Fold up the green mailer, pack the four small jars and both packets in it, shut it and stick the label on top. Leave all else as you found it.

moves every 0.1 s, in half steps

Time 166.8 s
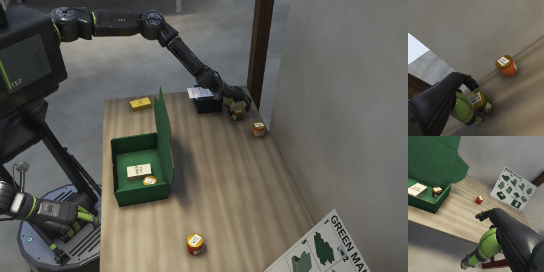C542 R409709397508598518600491503096t515488623i524605625m507607625r490540566l479539560e311637389 L534737562519598505404520481059t515490624i523416625m506416625r490460566l479461560e446653589

hold
hold
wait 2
L497496499
L496494498
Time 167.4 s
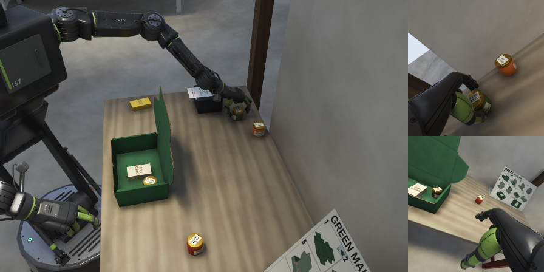C542 R409709397508598518600491503096t515488623i524605625m507607625r490540566l478539560e311637390 L534738562520598505404520481059t515490624i523416625m506416625r490460566l479461559e446654588

hold
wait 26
Lt500498500i500502500m500502500
Lt500488500i500512500m500512500
hold
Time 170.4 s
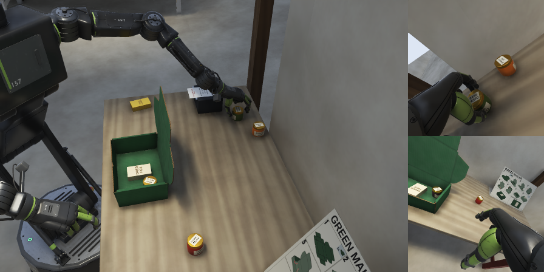C542 R409709397508598518600491503096t515488623i524605625m507607625r490540566l478539560e311637389 L534737562520598505404520481057t515489625i523417625m506417625r490460566l479461560e446653589

Lt500500499i501500500m500501500
Lt500496499i500497500m500499499r500500499l500500499
Lt501487498i499502499m500503498r500500497l501500497
Lt501481497i499508499m500507498
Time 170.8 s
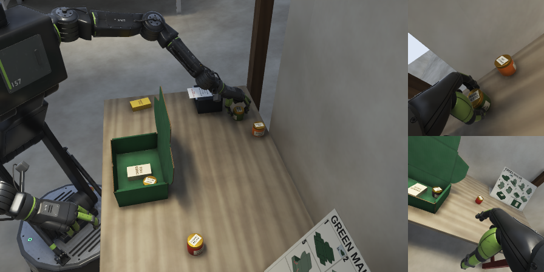C542 R409709397508598518600491503096t515488623i524605625m507607625r490540566l478539560e311637389 L534737562520598505404520481046t515482624i524422625m506421625r490460565l479461558e446653589

L497478499m500508498r500500497l501499497
L496450501t501481496i499512498m500514497r500500497l501500497e500468514
L489424498503504501500t501481496l500500498e495454528
L476408492507508503500t501480496r500500497l500500498e485458542
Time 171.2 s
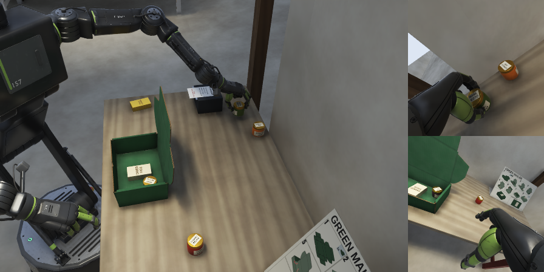C542 R409709397508598518600492503096t515488623i524605625m507607625r490540566l479539560e311637390 L534729561520598505404520482043t515481624i523425625m506423625r490460561l479461555e445648592

L458406488511510505500r500500497l500500498e482462544
L443412483513512505500e479462543
L431418477513510505500t501479495r500499498l500499498
L424424474514508507500
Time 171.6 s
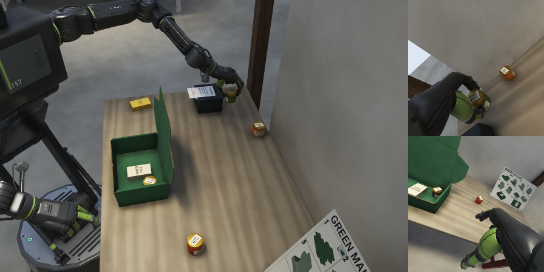C542 R409709397508598518600492503096t515488623i524605625m507607625r490540566l479539560e311637390 L522710558517598513402518491043t515482624i523425625m506424625r491460558l479460553e440640603

L419430473514504507500
L416434473513502508500i499509499r499499499l500499499
L415438471512502507500
L411442469510500508500
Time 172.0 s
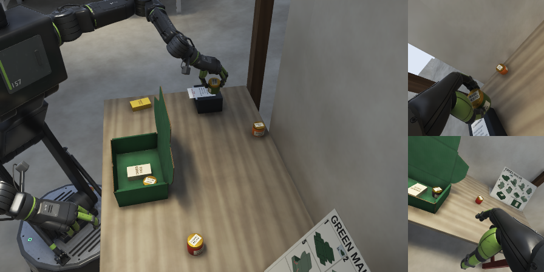C542 R409709397508598518600491503096t515488623i524605625m507607625r490540566l478539560e311637390 L507697553514597520401515495043t515482624i523425625m506423625r490459557l478459551e437637607

L408446468507500507500r500499499l500499500
L407450467506502505500
L407454467506502505500e509480484
L408458464503500505500e513474479
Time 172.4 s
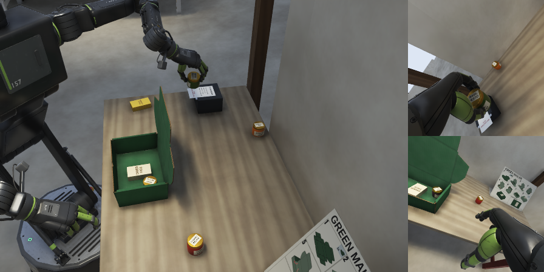C542 R409709397508598518600492503096t515488623i524605625m507607625r490540566l478539560e311637389 L485685546510596526401511497043t515482624i523425625m506423625r490458556l478458551e437634607

L405462460503498505500
L403468457503496505500
L404476452505492504500
L406488448506488505500e541458407
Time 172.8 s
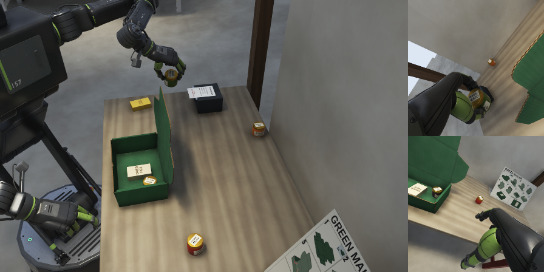C542 R409709397508598518600492503096t515488623i524605625m507607625r490540566l479539560e311637390 L464678537507596528401509494043t515482624i523425625m506423625r490458556l478458551e442629598

L409500441506488505500e536440386
L414508438506490501500e526430371
L422524435505496497500e515434362
L431540431501504494500e501442356
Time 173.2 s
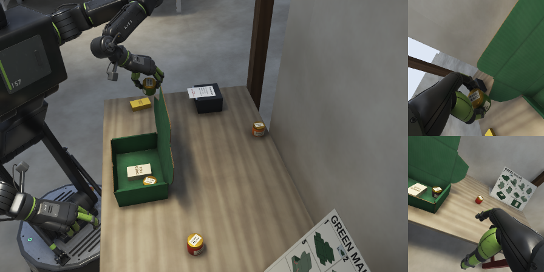C542 R409709397508598518600491503096t515488623i524605625m507607625r490540566l479539560e311637390 L447681523505594532401510488043t515482624i523425625m506423625r490458556l478458551e448615571

L451558432495512493500e492460368
L476570436490522492500e494494395
L493574447484528494500
L502570457481530496500e516554477
